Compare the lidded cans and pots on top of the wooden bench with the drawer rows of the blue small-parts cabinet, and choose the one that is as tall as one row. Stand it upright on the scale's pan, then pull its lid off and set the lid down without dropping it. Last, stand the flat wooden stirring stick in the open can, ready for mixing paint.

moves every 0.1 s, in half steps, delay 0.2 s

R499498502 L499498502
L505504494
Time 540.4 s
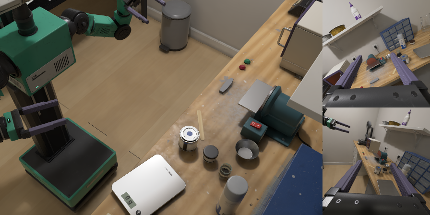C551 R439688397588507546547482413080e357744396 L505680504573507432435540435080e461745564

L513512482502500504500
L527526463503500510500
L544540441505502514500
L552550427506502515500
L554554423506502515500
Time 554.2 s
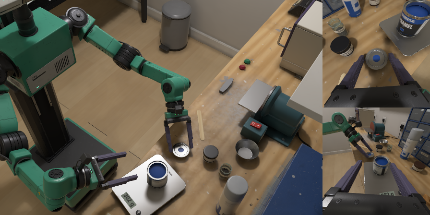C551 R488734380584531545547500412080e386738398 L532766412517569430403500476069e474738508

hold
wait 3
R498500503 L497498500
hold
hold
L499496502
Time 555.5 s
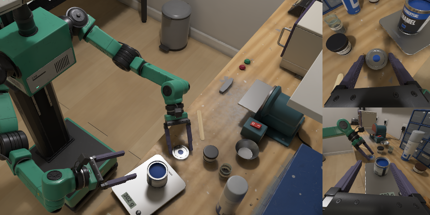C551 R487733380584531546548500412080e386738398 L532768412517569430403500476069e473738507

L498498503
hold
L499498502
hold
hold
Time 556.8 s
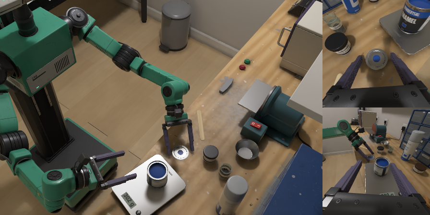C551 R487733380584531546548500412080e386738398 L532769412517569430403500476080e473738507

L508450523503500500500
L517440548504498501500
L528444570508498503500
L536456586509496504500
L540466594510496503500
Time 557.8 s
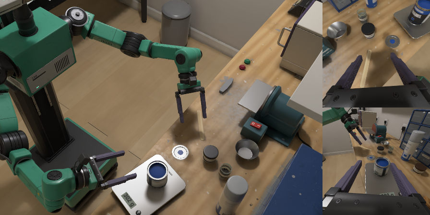C551 R487733380583531546548500412080e386738398 L546752443518577439404500472080e481729522

L523544559508498503500
L514528538504498501500
L506514519503498500500
hold
hold
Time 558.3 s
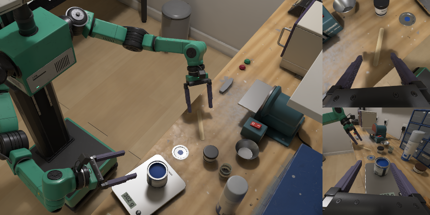C551 R488733380583531546548500412080e386738398 L553762459517582445405500470080e481730527

hold
hold
hold
L496498499
hold
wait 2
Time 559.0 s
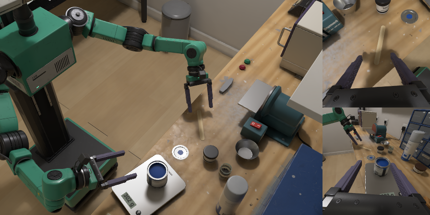C551 R488733380583531546548500412080e386738398 L553762459518582445405500470080e481730527

L498510499500500500460e497506488
L497522498500500500460
L497526498500500500460
L498522499500500500470
L497518500
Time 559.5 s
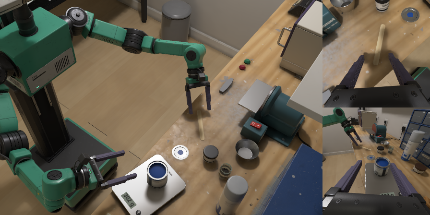C551 R487733380583531546548500412080e386738398 L553766458517582445405500470040e481732526

L497514500
hold
hold
hold
hold
hold
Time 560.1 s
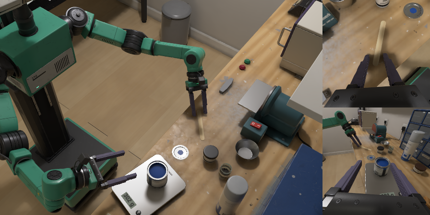C551 R487733380583531546548500412080e386738398 L553769458517582445405500470038e480733526

L497500500500500500462
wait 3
L499500502
hold
L500496503500502497500
L503490502502506494500
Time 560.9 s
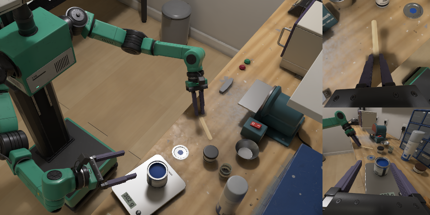C551 R487733380584531546548500412080e386738398 L553769458517582445405500470016e480732526

L509480504504512488500
L515468506509518482500
L518460506509524477500
L517456500511526476500
L514458495511524476500
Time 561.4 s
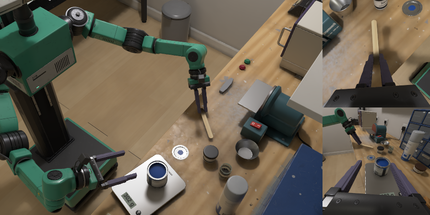C551 R488733380583531546548500412080e386738398 L557763459520582447402513483016e482728525

L510458493512524474500
L506460489509526474500
L502462484511526476500
L499464482511526476500
L496468479511526476500
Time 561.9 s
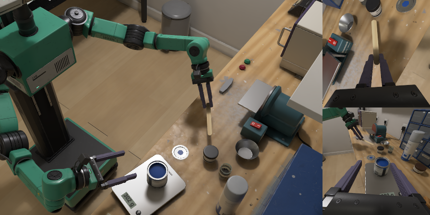C551 R487733380583531546548500412080e386738398 L560753456527582450407536509016e483722522

L493470475509526474500
L493470472509526474500
L490468473511526476500
L490466473509526477500
L489466472509526477500
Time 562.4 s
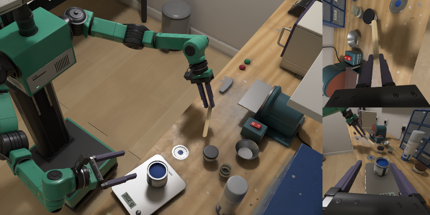C551 R488733380583531546548500412080e386738398 L559745449534580450423554534016e483720520

L488466469511526476500
L487466468511526476500
L485466466509526474500
L484466468509526474500
L482466467511526476500
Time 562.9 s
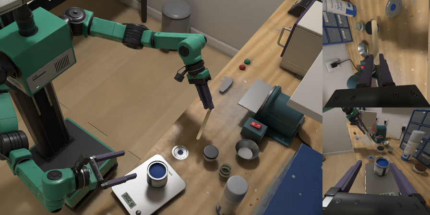C551 R487733380583531546548500412080e386738398 L557736440539577449447564556016e483717516

L479464464511526476500
L477464463511526476500
L477466463509526477500
L476466462508526476500
L473466463509524474500
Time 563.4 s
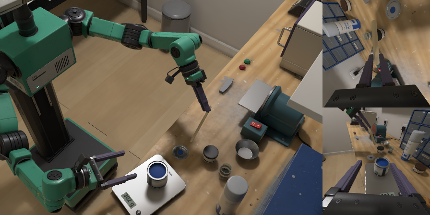C551 R487733380584531546548500412080e386738398 L552728430543573446478566572016e482714512

L470468463511526476500e492496477
L469470462511526476500
L467472461511526476500
L465472459509526474500
L463476460509526477500
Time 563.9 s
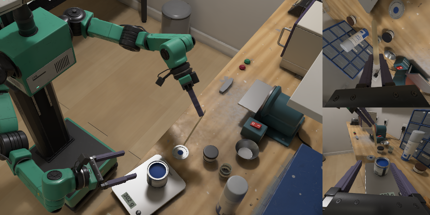C551 R487733380583531546548500412080e386738398 L545720419546567442511560579016e481712508

L461478461511526476500
L460478460511526476500
L457482461508526476500
L456486462509526477500
L456488462511526476500
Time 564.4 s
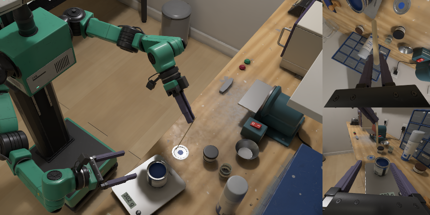C551 R487733380584531546548500412080e386738398 L534714408547563437542546578016e479711504

L453488463511526476500
L452490464509526474500
L452494464511526476500
L451498466509526477500
L448498466509526477500
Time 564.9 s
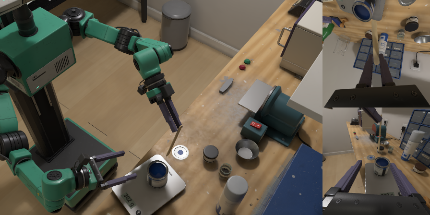C551 R487733380584531546548500412080e386738398 L522712397545559433569526568016e477710500

L449500467511526476500
L450502470511526476500e489508482
L456502475507522480500
L469502485505516486500
L480500493503510492500
